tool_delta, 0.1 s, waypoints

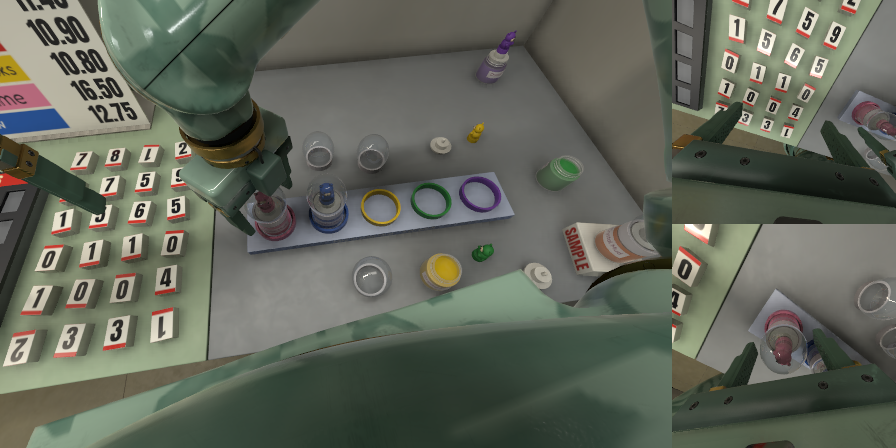R -100 311 168, 1 100 -1, 52 0 85, 78. L -315 229 108, 0 100 1, 96 0 29, 110. Base. Camera 1192, 0 92 40, 100 0 0

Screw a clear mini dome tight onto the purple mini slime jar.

R500500480500501500500 L500500500501499501500 B500500500
